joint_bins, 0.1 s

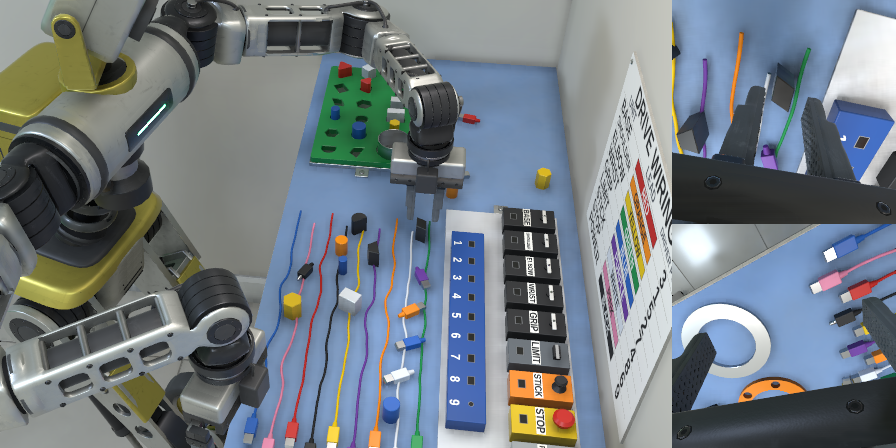R joints 103 72 -93 115 -83 97 -136, 380 -315 982, 0 0 -100, 0 100 0, 110. L joints 76 43 -74 98 81 -98 -23, 462 192 908, 0 0 -100, 97 24 0, 29. Torso joints 378. Base. Camera 680 -759 1800, -26 68 -69, 93 36 0

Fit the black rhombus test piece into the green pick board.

128 128 128 128 128 128 128 255 125 128 127 127 125 131 129 67 128 128 128 128
